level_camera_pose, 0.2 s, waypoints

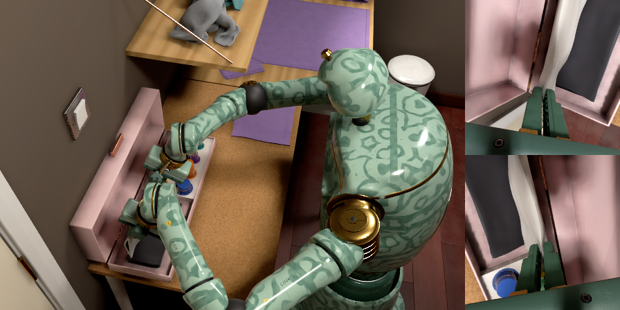R -193 974 719, -44 90 1, -88 -44 18, 6. L -227 976 570, -42 89 16, 87 45 -19, 4. Base. Camera 1113, 1 76 65, 100 -2 0
R452744430456590501412456518006 L443744393458589516587545481004 B500500500

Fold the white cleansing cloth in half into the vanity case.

R447744431453588502413454518007 L439744394456588516586547481001
